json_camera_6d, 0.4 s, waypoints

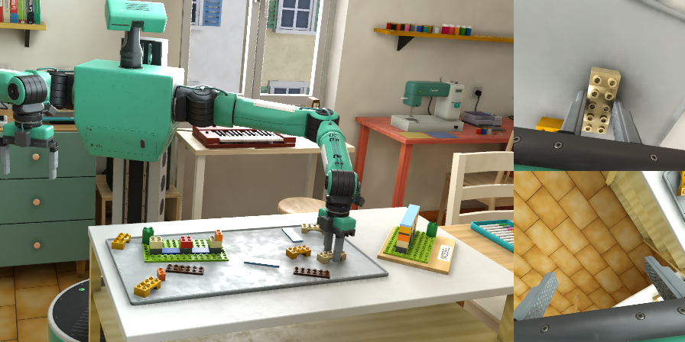R -573 2 1563, -9 95 29, 99 11 -6, 110. L 209 232 1723, -9 95 29, 52 29 -81, 31. Base. Camera 1514, 9 -95 -29
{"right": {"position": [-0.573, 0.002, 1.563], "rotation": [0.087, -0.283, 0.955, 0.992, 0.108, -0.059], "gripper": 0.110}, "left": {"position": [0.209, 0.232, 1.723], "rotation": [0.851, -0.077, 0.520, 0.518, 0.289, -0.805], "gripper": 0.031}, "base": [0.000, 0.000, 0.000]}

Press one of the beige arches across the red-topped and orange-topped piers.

{"right": {"position": [-0.573, 0.002, 1.562], "rotation": [0.087, -0.283, 0.955, 0.992, 0.108, -0.059], "gripper": 0.110}, "left": {"position": [0.208, 0.219, 1.719], "rotation": [0.851, -0.077, 0.519, 0.517, 0.291, -0.805], "gripper": 0.000}, "base": [0.000, 0.000, 0.000]}
